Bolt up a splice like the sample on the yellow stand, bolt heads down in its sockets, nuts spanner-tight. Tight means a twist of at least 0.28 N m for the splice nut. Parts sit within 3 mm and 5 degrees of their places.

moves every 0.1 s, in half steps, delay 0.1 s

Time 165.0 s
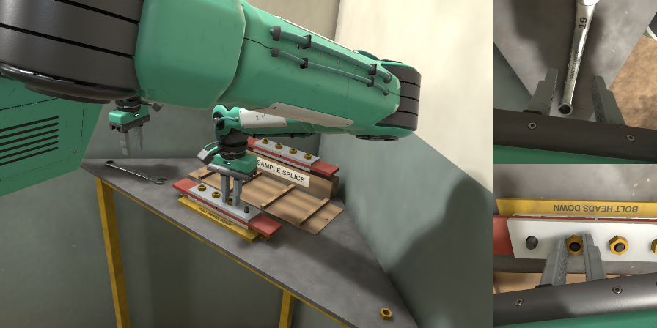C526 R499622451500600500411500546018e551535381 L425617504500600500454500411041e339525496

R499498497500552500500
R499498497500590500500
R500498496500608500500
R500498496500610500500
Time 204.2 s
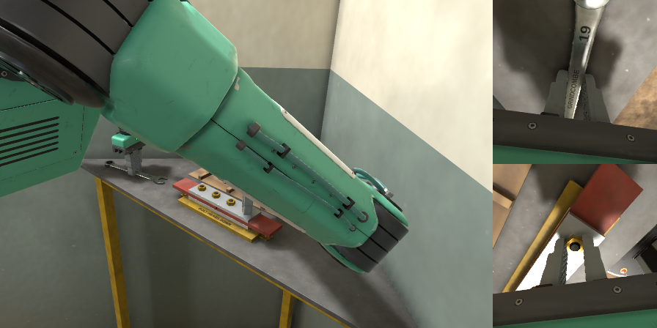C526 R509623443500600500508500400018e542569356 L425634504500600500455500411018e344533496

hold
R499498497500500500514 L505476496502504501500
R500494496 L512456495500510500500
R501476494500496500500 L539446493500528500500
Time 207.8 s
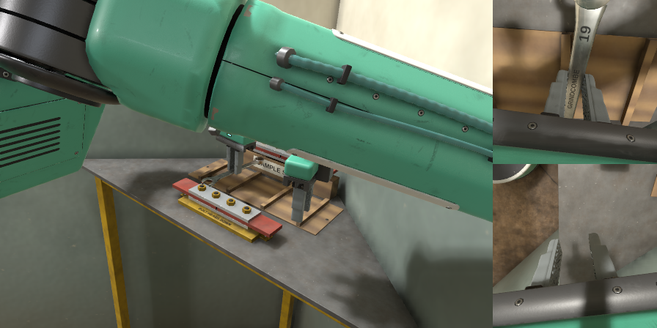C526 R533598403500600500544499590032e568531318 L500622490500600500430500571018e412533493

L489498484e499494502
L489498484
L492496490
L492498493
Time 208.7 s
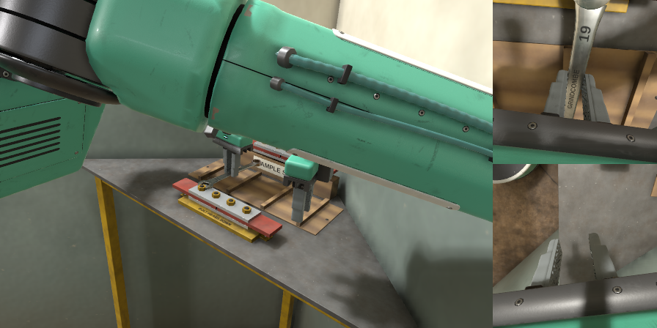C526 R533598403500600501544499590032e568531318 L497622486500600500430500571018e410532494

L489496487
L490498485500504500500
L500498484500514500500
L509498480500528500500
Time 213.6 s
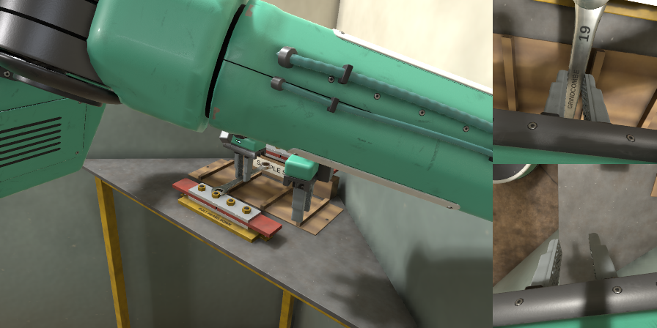C526 R533598404500600500544499590032e568531318 L505622480500600500424500565018e418533490

L488498481
L492496486500502500500
L502498485500516500500
L513498482500530500500
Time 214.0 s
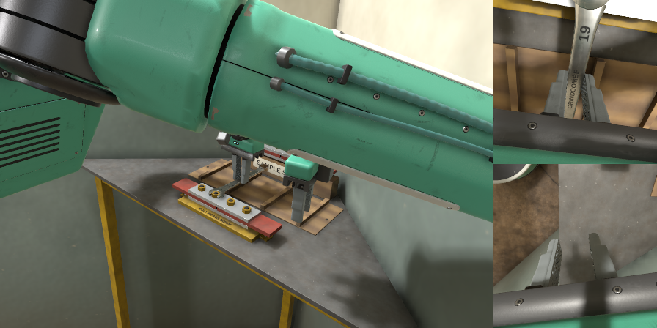C526 R533598403500600501544499590032e568531318 L504622477500600500425500567018e417534490

L517498480500536500500
L516498477500536500500
L514498476500536500500
L512498475500536500500
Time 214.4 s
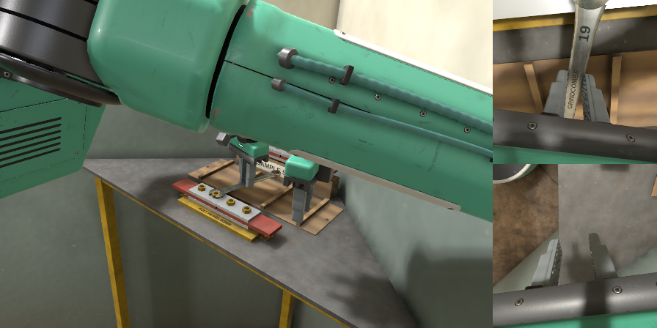C526 R533598403500600501544499590032e568531318 L508622472500600500445500583018e422533488

L511498474500538500500
L509498473500538500500
L505498475500532500500
L502496480500526500500
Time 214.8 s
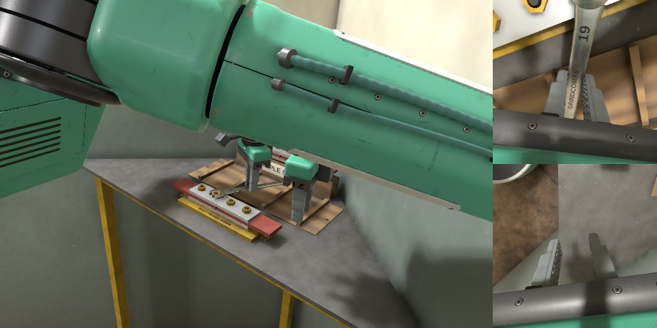C526 R533598403500600501544499590032e568531318 L511622467500600500467500594018e426533486

L498498487498516499500
hold
hold
L498498487500518500500
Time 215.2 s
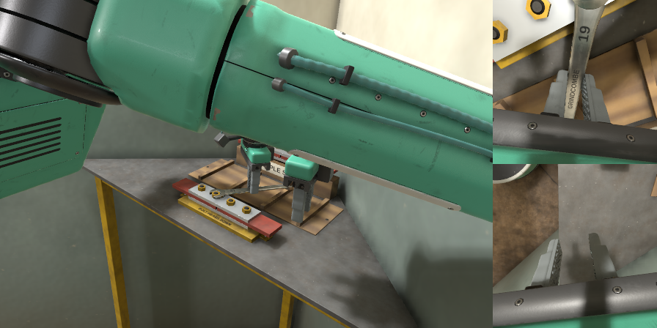C526 R533598403500600501544499590032e568531318 L512622465500600500475500597018e427533485

L501498475500534500500
L500498468500542500500
L499498467500540500500
L497498470500536500500
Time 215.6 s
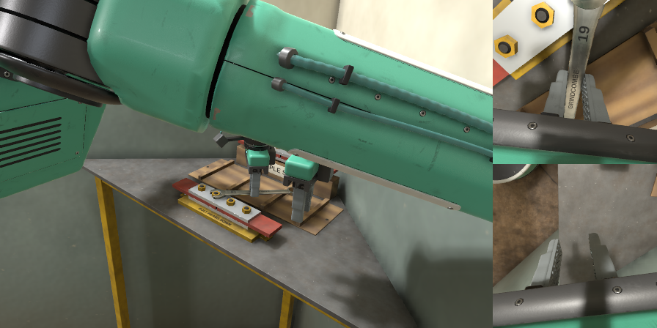C526 R533598403500600501544499590032e568531318 L513622461500600500495500600018e428533484

L494498475499530502500
L493498484497520501500
hold
hold
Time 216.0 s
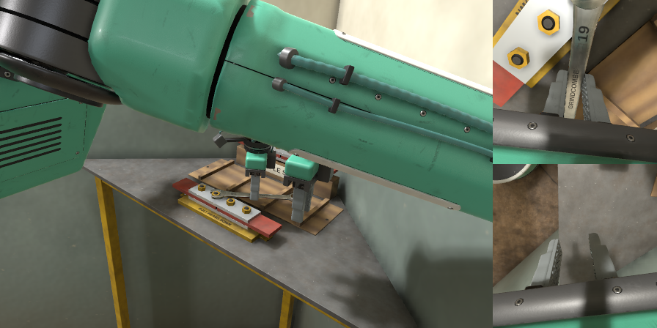C526 R533598404500600500544499590032e568531318 L513622457501600500508500600018e429532484

L494498499499502502500
L495498504499496502500
L505498508500496500500
L516496509
L528496512500498500500
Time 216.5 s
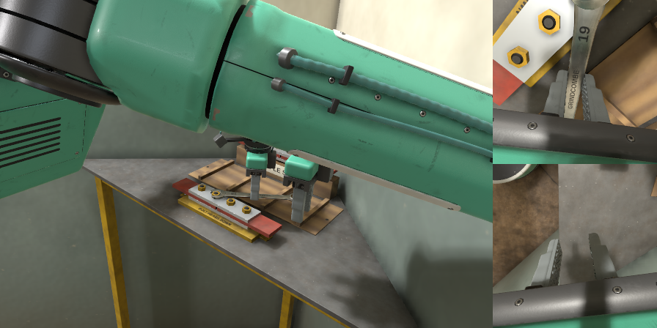C526 R533598403500600501544499590032e568531318 L514622458500600500506500600018e430533483

L533498515500494500500
L525498521500482500500
L513496526501470498500
L504496528501464498500
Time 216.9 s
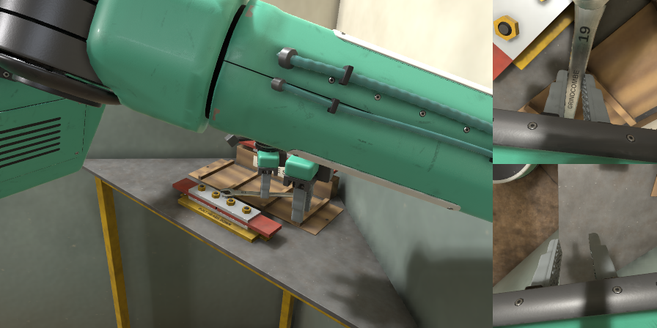C526 R533598403500600500544499590032e568531318 L520622461500600500499500600018e434534479

L503496527500464500500
L501496526500464500500
L499496525501464498500
L497496524501466498500
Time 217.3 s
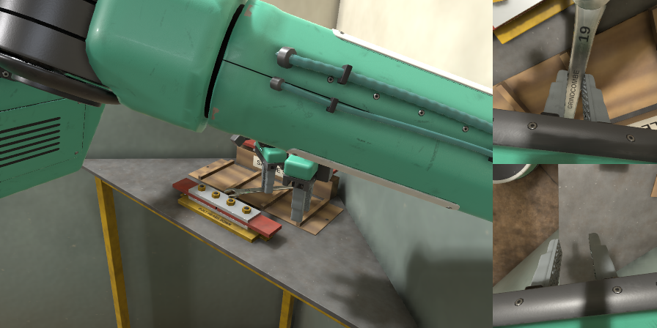C526 R533598404500600501544499590032e568531318 L521622467500600500472500596018e434534479

L494496522500466500500
L489496519500464500500
L484498516500464500500
L481498512500464500500
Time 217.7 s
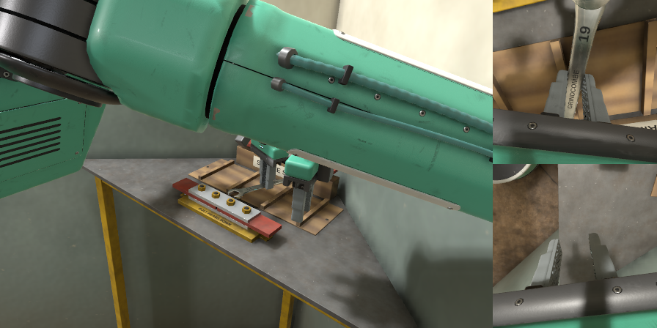C526 R533598403500600501544499590032e568531318 L521622472500600500448500585018e433534480

L480496511500466500500
L479496508500472500500
L482496503500478500500
L487498502500486500500
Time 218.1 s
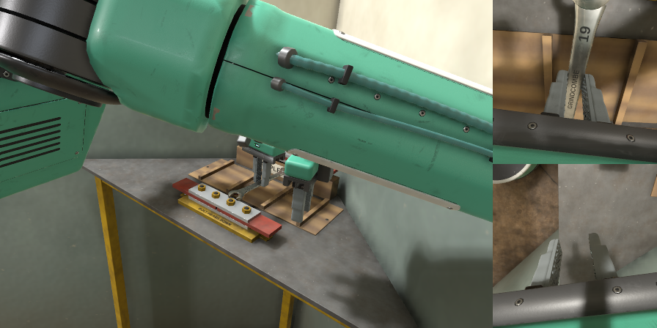C526 R533598403500600501544499590032e568531318 L518622474500600500430500572018e429534483

hold
hold
L498496499
hold
hold
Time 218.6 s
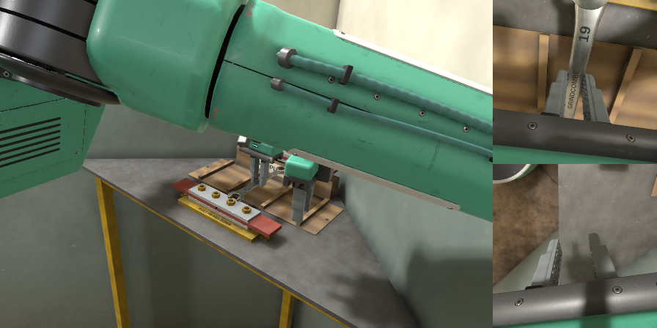C526 R533598403500600501544499590032e568531318 L516622475500600500424500565018e428534484

L496496495
L493496491
L491496488
L489498487
L493498489
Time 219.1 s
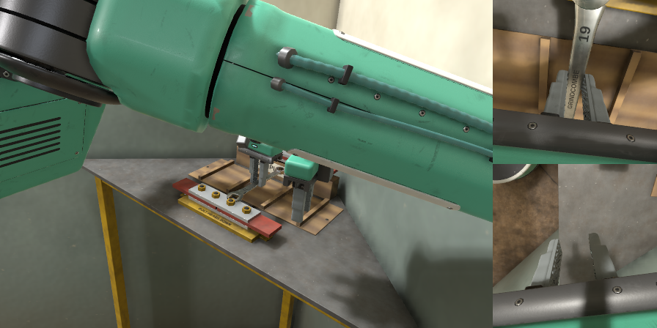C526 R533598403500600501544499590032e568531318 L515622473500600500424500565018e428534484

L493498489
hold
hold
hold
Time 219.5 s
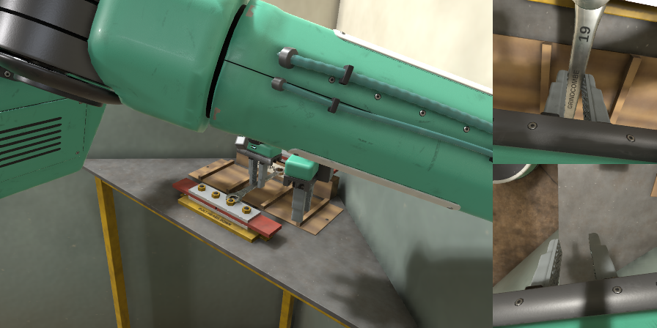C526 R533598404500600501544499590032e568531318 L515622472501600500424500565018e427534484

L492498490
L490498485
L489498484
L491496488500502500500
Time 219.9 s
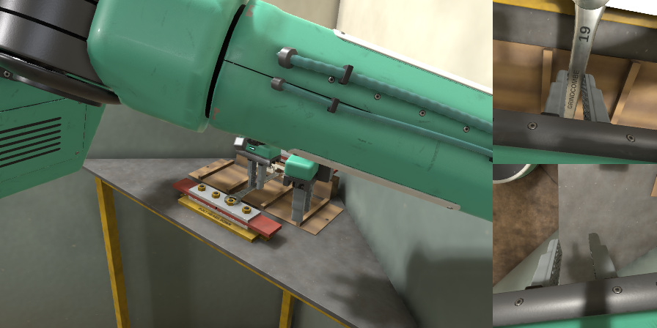C526 R533598403500600501544499590032e568531318 L514622470500600500424500566018e427534485

L502498485500514500500
L512498484500528500500
L515498479500534500500
L513496478500536500500
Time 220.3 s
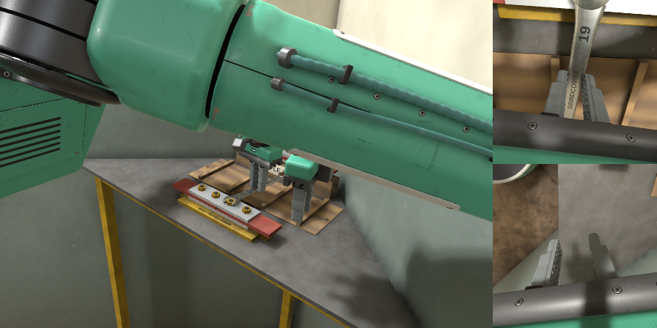C526 R533598404500600500544499590032e568531318 L516622467500600500433500575018e429534484

L511496477500536500500
L511498474500536500500
L511498474499538502500
L508498475499536502500
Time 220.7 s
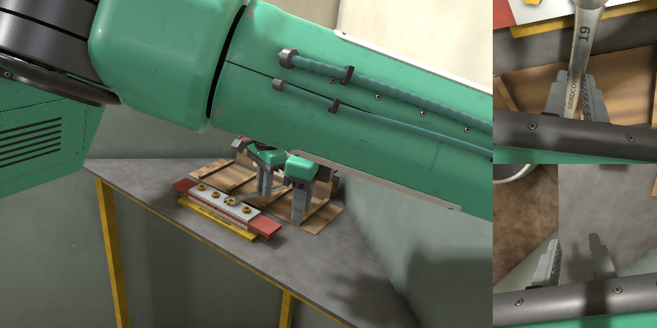C526 R533598403500600500544499590032e568531318 L519622462500600500454500589018e432534481

L504496477500532500500
L502496480500526500500
L498498487500518500500
hold
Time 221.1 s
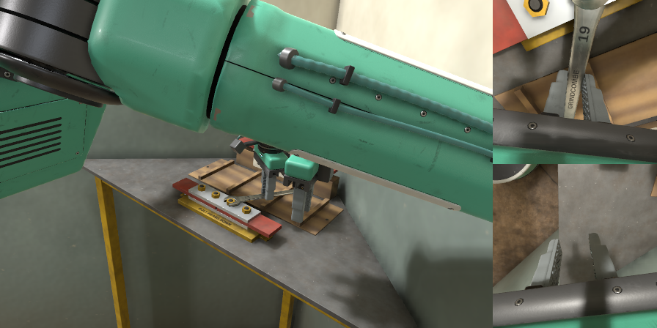C526 R533598403500600501544499590032e568531318 L521622458500600500471500596018e435534479

hold
L492498502499498502500
L493498508500492500500
L500496512
L510496515500498500500
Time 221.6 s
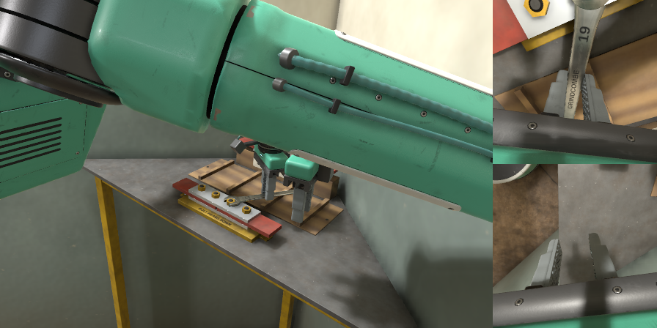C526 R533598403500600501544499590032e568531318 L521622459500600500469500595018e435534479

L523496520500498500500
L527498525500492500500
L521496524500480500500
L510496518500470500500
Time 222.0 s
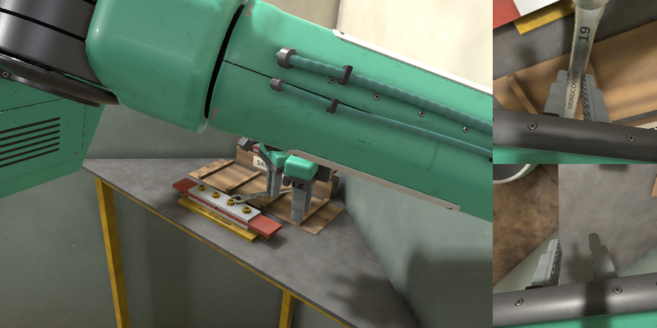C526 R533598403500600501544499590032e568531318 L526622463500600500465500594018e438535476

L503496515501464498500
L498496511501464498500
L493498508500464500500
L490498506500464500500
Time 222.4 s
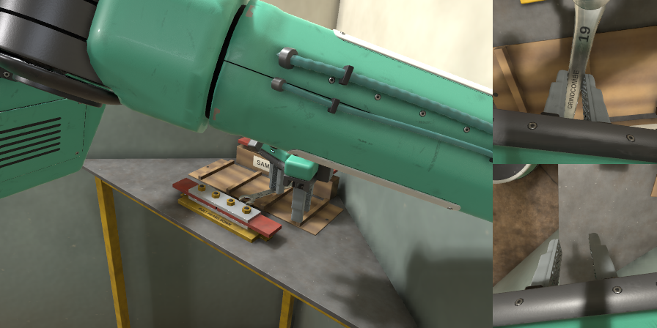C526 R533598403500600501544499590032e568531318 L528622466500600500446500584018e439535475

L489496503500470500500
L489496498500476500500
L492496498
L494496499500496500500
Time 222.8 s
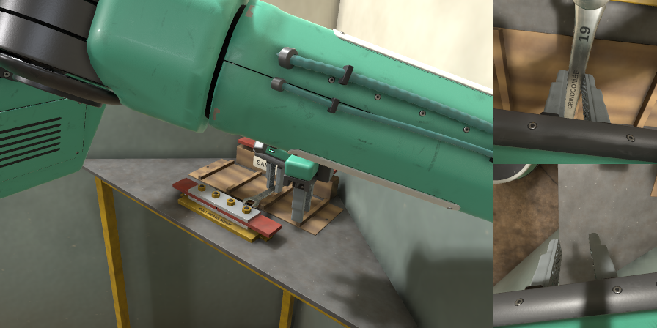C526 R533598403500600501544499590032e568531318 L526622467500600500426500567018e438535476

hold
L498498499
hold
hold
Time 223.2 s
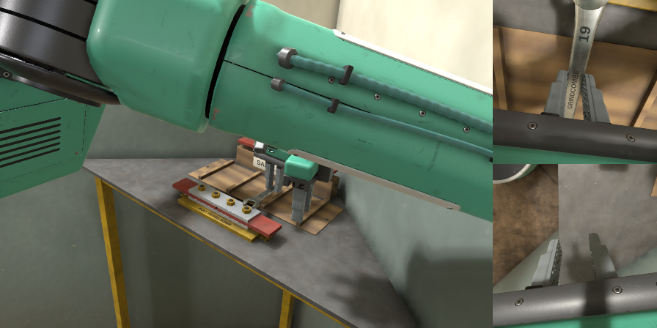C526 R533598403500600501544499590032e568531318 L526622467500600500424500565018e438535476

L494496494
L492496490
L491496488
L492496486
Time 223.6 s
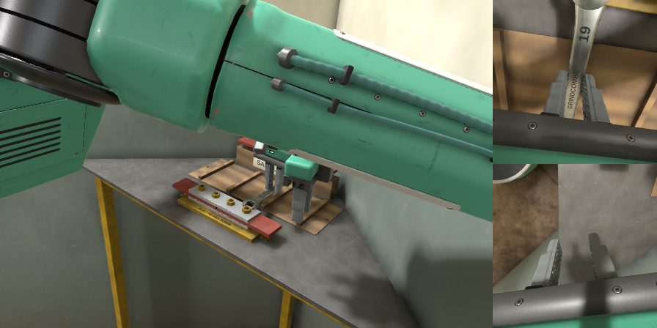C526 R533598403500600501544499590032e568531318 L525622466500600500424500566018e437535476

L493496489
L492498490
hold
hold
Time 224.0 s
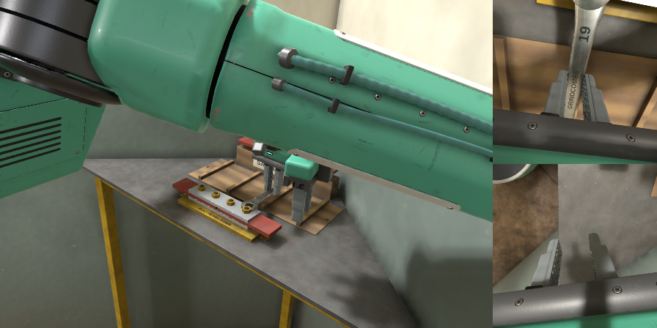C526 R533598404500600501544499590032e568531318 L525622464500600500424500565018e437535477

hold
L492498493
L489496487
L489496484
L492496486500502500500
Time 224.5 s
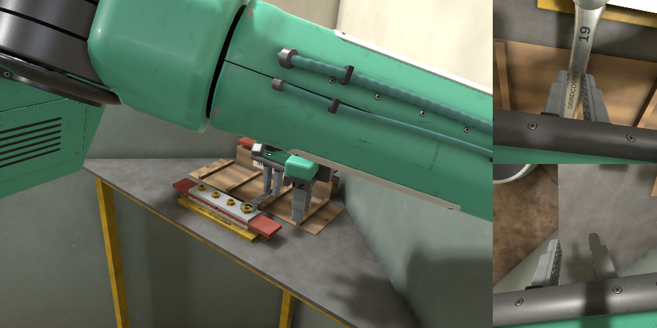C526 R533598403500600500544499590032e568531318 L524622462500600500424500565018e436535477

L502498485500514500500
L512498484500528500500
L515498479500534500500
L513498478500536500500
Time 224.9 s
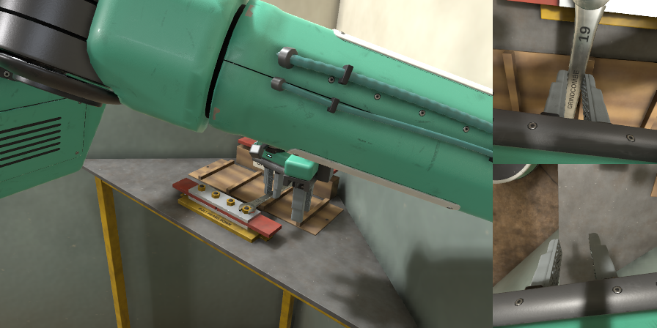C526 R533598404500600500544499590032e568531318 L524622460500600500429500570018e438535476

L511498477500534500500
L510498476500534500500
L508498475500536500500
L506498474500536500500
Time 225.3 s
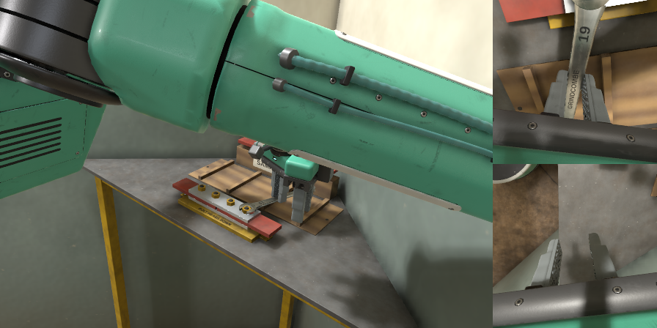C526 R533598403500600500544499590032e568531318 L529622455500600500450500587018e442535472

L505498475500532500500
L502498480500526500500
L498498487500516500500
hold
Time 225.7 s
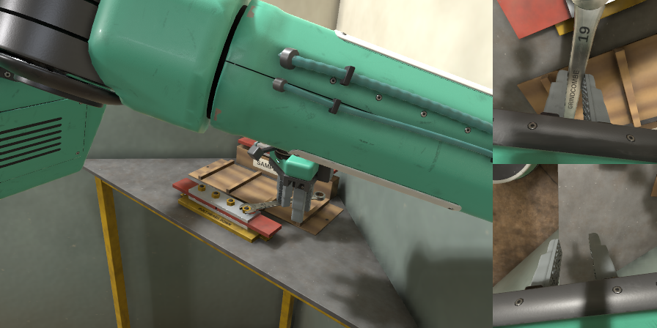C526 R533598403500600501544499590032e568531318 L531622451500600500469500595018e444535470

hold
L493498500500500500500
L491498507500494500500
L498498511500494500500
L510496515
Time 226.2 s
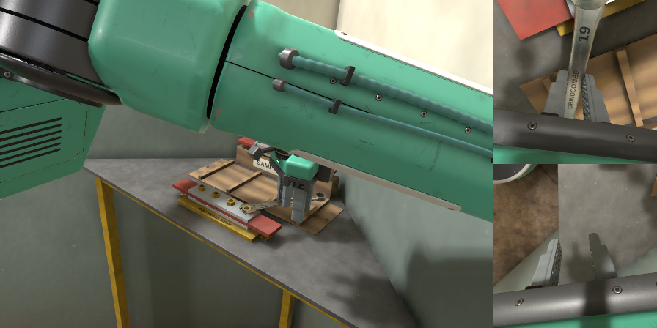C526 R533598403500600501544499590032e568531318 L531622451500600500468500595018e444535470

L523492520
L525484524500500500500
L503460523500492500500
L472442520500480500500
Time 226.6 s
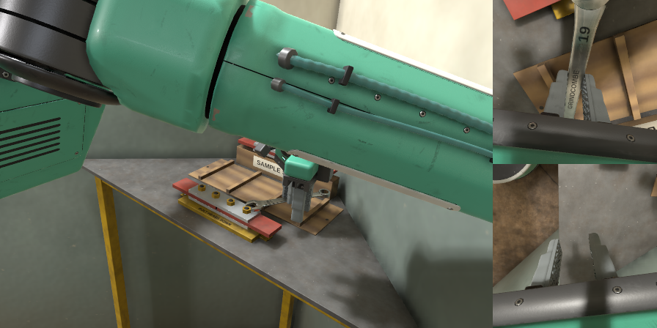C526 R533598403500600501544499590032e568531318 L535621455500600500466500594018e447535467

L433458528500462500500
L406488537500446500500
L396504543500440500500
L394506542499438502500
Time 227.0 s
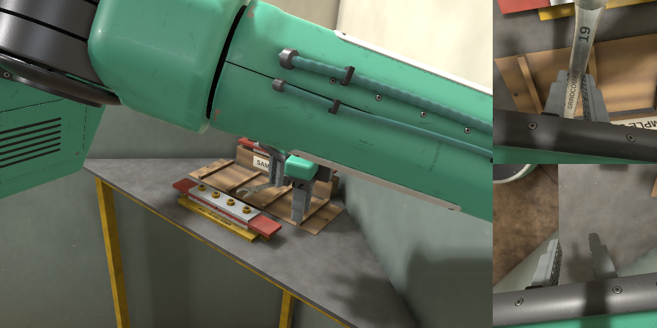C526 R533598403500600501544499590032e568531318 L526614460500600500448500585018e436530480

L395506540499438502500
L395506540500440500500
L394506542500440500500
L396504543500438500500
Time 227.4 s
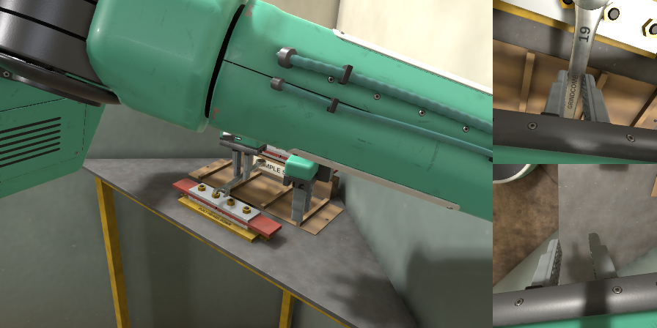C526 R533598403500600501544499590032e568531318 L502615471500600500413500549018e416529493

L397504541500440500500
L397504541499440502500
L397504541499440502500
L397504541500440500500
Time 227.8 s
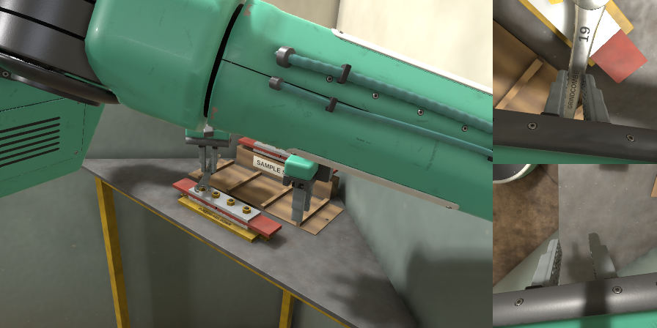C526 R533598404500600501544499590032e568531318 L480617480500600500400500505018e394529500

L397506541500440500500
L397506541500438500500
L397506541500440500500
L397506541500440500500
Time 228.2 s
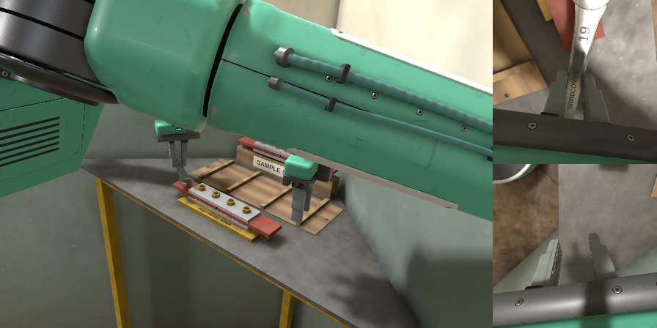C526 R533598404500600501544499590032e568531318 L458618490500600500408500460018e372529502

L399504541500440500500
L400508539500442500500
L413520533500450500500e435492485
L433532528500460500500
